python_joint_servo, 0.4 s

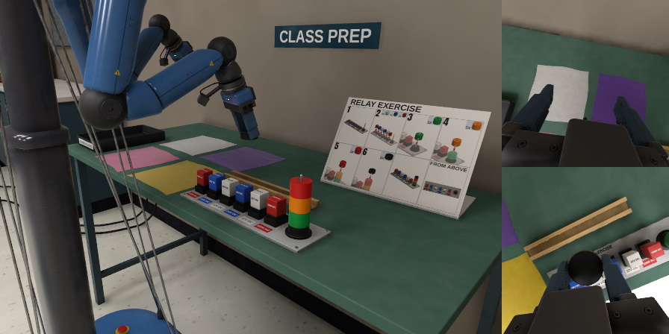R joints 6 -24 140 -3 -96 9, 343 -251 205, 33 -9 -94, -27 -96 0, 49. L joints 8 5 130 6 -94 -6, 547 265 330, 67 -1 -74, -1 -100 0, 94. Torso joints 830. Base. Camera -359 -979 436, 66 68 -31, 72 -70 1
right.servo_j([0.100, -0.416, 2.444, -0.057, -1.679, 0.152])
right.gripper.move(0.049)
left.servo_j([0.142, 0.096, 2.270, 0.100, -1.638, -0.109])
left.gripper.move(0.094)
torso.move(0.830)
base.move(0.000, 0.000, 0.000)

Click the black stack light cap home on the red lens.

right.servo_j([0.098, -0.418, 2.446, -0.058, -1.679, 0.154])
right.gripper.move(0.048)
left.servo_j([0.144, 0.095, 2.271, 0.101, -1.638, -0.110])
base.move(-0.017, -0.062, 0.000)
